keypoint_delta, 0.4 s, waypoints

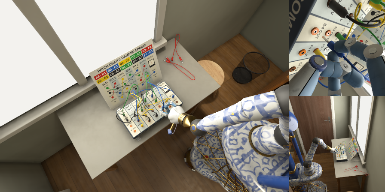R 112 893 288, -50 66 56, -45 -75 48, 15, tips 0 28 102, 9 -1 142, -10 -1 142. Base. Camera 995, 1 93 37, 100 -1 0

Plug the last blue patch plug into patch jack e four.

R505506492502504498497496503t500500500i477499487m523499487
